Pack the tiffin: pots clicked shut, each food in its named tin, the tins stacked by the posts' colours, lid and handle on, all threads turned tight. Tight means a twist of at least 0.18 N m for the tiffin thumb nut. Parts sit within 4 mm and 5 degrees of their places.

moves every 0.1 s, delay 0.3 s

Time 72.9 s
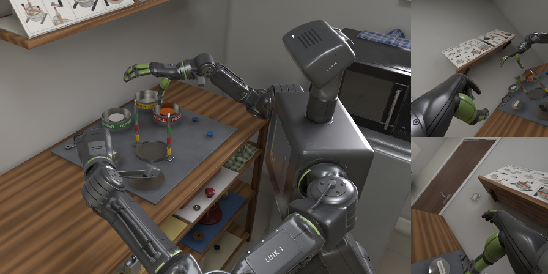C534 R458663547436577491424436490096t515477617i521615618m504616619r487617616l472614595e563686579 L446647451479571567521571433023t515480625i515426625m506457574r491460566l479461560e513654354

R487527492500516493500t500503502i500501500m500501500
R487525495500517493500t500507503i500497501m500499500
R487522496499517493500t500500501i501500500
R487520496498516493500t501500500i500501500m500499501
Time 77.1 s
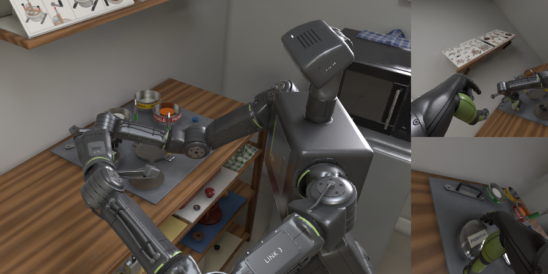C534 R426723546500600500487500599096t515489623i521602625m504604625r487603621l472603603e506689524 L446647450479571568521571433023t515480625i515426625m506457574r491460566l479461560e513653354

Rt500498499i500497501m500499500r500494500l500495502
Rt500503501i500494501m500499500
Rt500510502i500493501m500499500
Rt500512503m500497500
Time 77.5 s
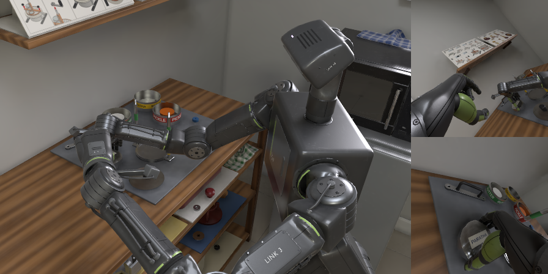C534 R426723546500600500487500599096t515488623i521600625m504599625r487595622l472596606e506689524 L446647450479571568521571433023t515480625i515426625m506457574r491460566l479461560e513653354

R501495500t500514503i500491500m500493500r500498500l500498501
R501492500t500514503i500490501r500495500l500497502
R501486500t500513503r500496500
R502482500
R502478500t500512503r500499500
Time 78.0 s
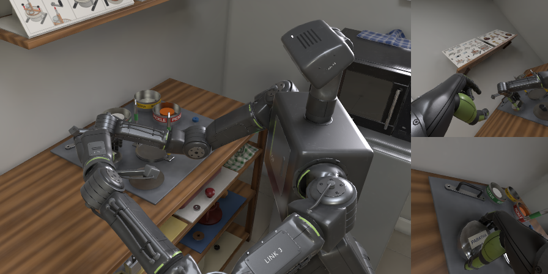C534 R426722546500600500487500599092t515491624i521598625m504597625r487592622l472593608e505688524 L446647450479571568521571433023t515480625i515426625m506457574r491460566l479461560e513653354

R502479500e495492504
R501486500
Rt500514503m500496500
R501498500
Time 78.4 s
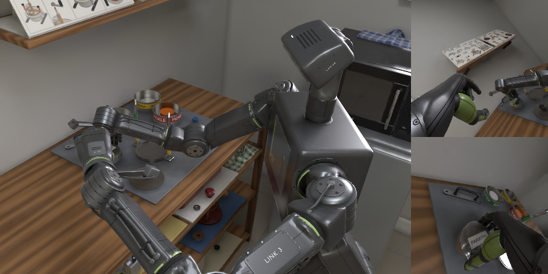C534 R426714546500600500487500599091t515490624i521597625m504597625r487591622l472592608e504687525 L446647450479571568521571433023t515480625i515426625m506457574r491460566l479461560e513653354

hold
R500497501t500512503i499492501
R495489504500499500500
R488479510500497500500
R483471519500496500500
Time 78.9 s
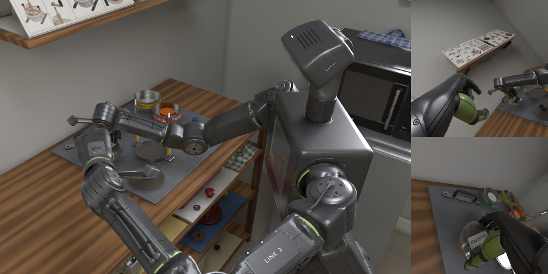C534 R426713546500600500487500599091t515491624i521597625m504597625r487591622l472592608e504686525 L446647450479571567521571433023t515480625i515426625m506457574r491460566l479461560e513653354

R482468527500496500500
R486468535500495501500
R493470540500495501500
R501473543500495501500
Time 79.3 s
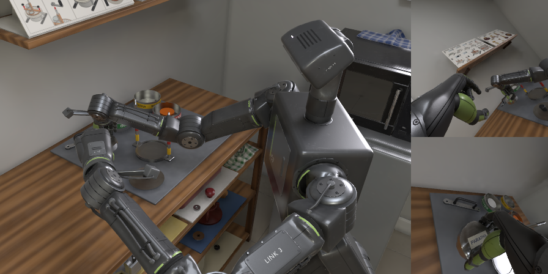C534 R420704552501600500483500599091t515491624i521597625m504597625r487591622l472592608e498675528 L446647450479571568521571433023t515480625i515426625m506457574r491460566l479461560e513653354

R507476544501495501500
R513480545501495501500
R518484545500495500500
R522487544500496500500
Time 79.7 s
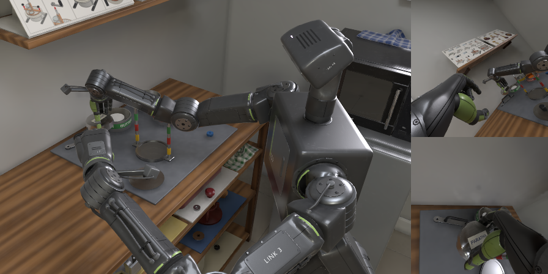C534 R417693570500600500476500597091t515491624i521597625m504597625r487591622l472592608e497667537 L446647451479571567521571433023t515480625i515426625m506457574r491460566l479461560e513653354

R525489544500496501500
R528491542501496501500
R530493541501497500500
R531495539500497500500
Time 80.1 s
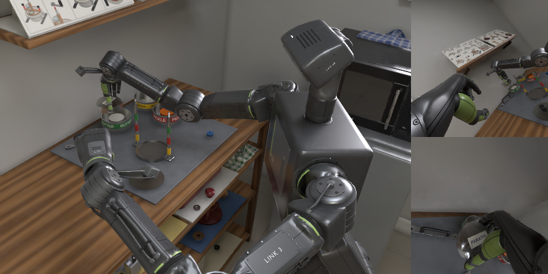C534 R426687592500600500468500595091t515491624i521597625m504597625r487591622l472592608e503668549 L446647451479571567521571433023t515480625i515426625m506457574r491460566l479461560e513653354

R532497539500497500500
R534498538500497500500
R535499536500497500500
R536501536500497500500e527504524
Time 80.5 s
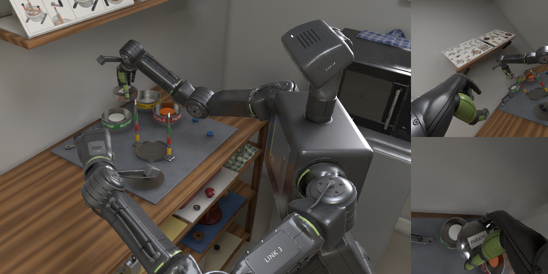C534 R437685608499600500464500593091t515491624i521597625m504597625r487591622l472592608e512671560 L446647451479571567521571433023t515480625i515426625m506457574r491460566l479461560e513653354

R536502535500498500500t499512503
R537504534501498500500
R537506532501498500500
R538508532500498500500
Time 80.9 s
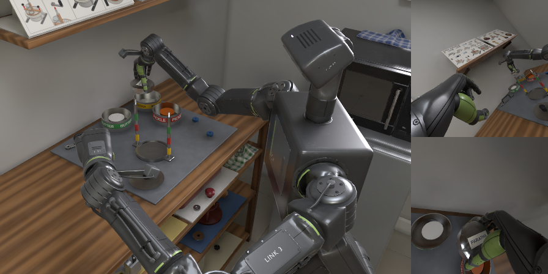C534 R452686624500600500460500591091t515491624i521597625m504597625r487591622l472592608e524674570 L446647451479571567521571433023t515480625i515426625m506457574r491460566l479461560e513654354

R537511530500498500500
R532515524
R524516517
R513509509
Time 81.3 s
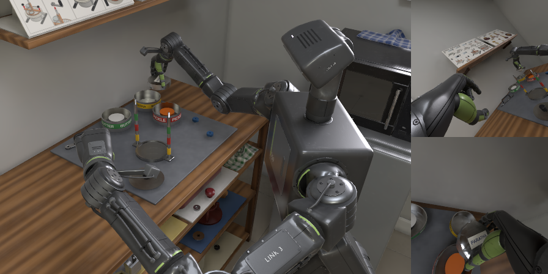C534 R470691640500600500456500590091t515491624i521597625m504597625r487591622l472592608e536676577 L446647451479571567521571433023t515480625i515426625m506457574r491460566l479461560e513654354

hold
R501498499
R501498498
R502498498500499500500 B500499501
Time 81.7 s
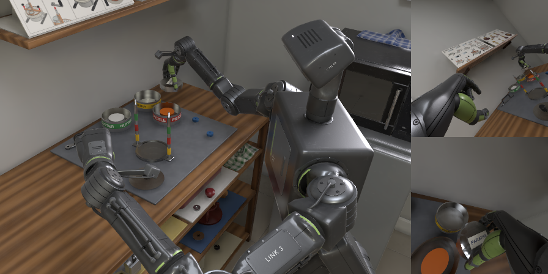C534 R476696646500600500456500590091t515491624i521597625m504597625r487591622l472592608e540678578 L446647451479571567521571433023t515480625i515426625m506457574r491460566l479461560e513654354

B497493507
B493480519
B488467531
B485458540
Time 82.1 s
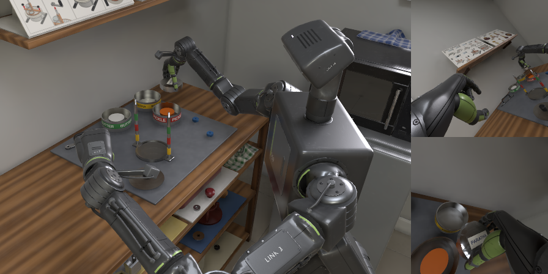C534 R476696645500600500455500589091t515491624i521597625m504597625r487591622l472592608e540679579 L446647451479571567522571433023t515480625i515426625m506457574r491460566l479461560e514654355

B484454543
B484455541
B487462535
R499496495 B491474525
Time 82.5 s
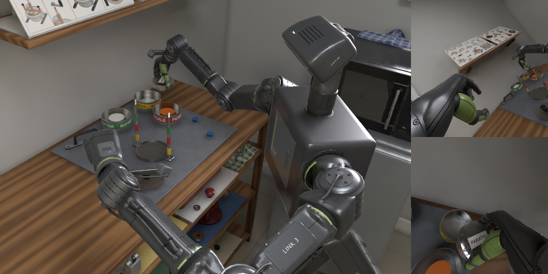C534 R463696649500600500446499584091t515491624i521597625m504597625r487591622l472592608e532679590 L452646452472571565528571435023t515480625i515426625m506457574r491460566l479461560e531653365

B496488512
hold
hold
R502498499500500501500
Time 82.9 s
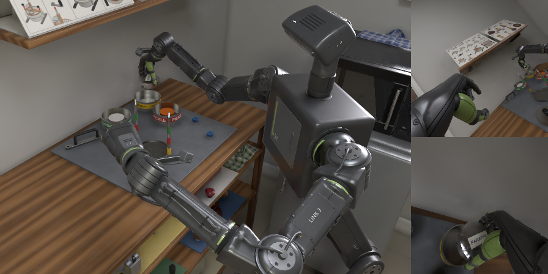C534 R449697653500600500439500579091t515491624i521597625m504597625r487591622l472592608e525679598 L458646457466571562534570438023t515480625i515426625m506457574r491460566l479461560e542654373

hold
hold
hold
hold
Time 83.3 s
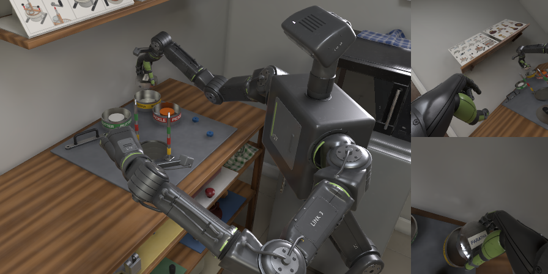C534 R449696651499600501439499579091t515491624i521597625m504597625r487591622l472592608e525679598 L457647454466571562534571438023t515480625i515426625m506457574r491460566l479461560e542654373

hold
hold
R501507498
R501517499
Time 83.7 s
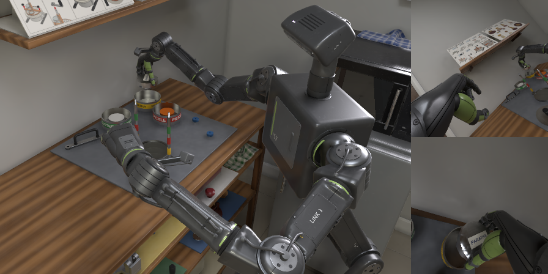C534 R449696652499600500439499579091t515491624i521597625m504597625r487591622l472592608e525679598 L457647455466571562534571438023t515480625i515426625m506457574r491460566l479461560e542654373

R503521499
R504518499
R503510498
hold
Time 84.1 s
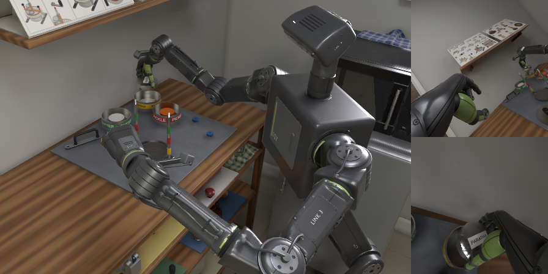C534 R449703652499600500439500579091t515491624i521597625m504597625r487591622l472592608e527682597 L457647455466571562534571438023t515480625i515426625m506457574r491460566l479461560e542654373

hold
hold
hold
hold
